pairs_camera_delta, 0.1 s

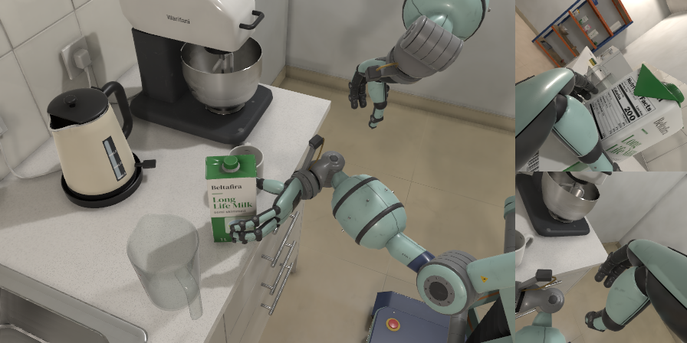R 202 -112 829, 0 70 72, -26 -69 68, 45, tips 15 17 124, 24 77 125, 6 77 125, -10 40 66. L -42 60 860, -100 0 0, 0 -71 70, 96, tips 15 18 119, 21 -112 121, 4 -112 122, -13 -113 119. Camera 761, 0 -70 -71

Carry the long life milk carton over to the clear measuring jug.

R: position x=+0 y=+0 z=+0 thumb thumb_x=+1 thumb_y=+1 thumb_z=+0 index index_x=+0 index_y=+0 index_z=+0 middle middle_x=+0 middle_y=+0 middle_z=+0 ring ring_x=+0 ring_y=+0 ring_z=+0 | L: position x=-5 y=+0 z=+0 rotation rx=+0.1 ry=-0.1 rz=-0.5 thumb thumb_x=+0 thumb_y=+0 thumb_z=+0
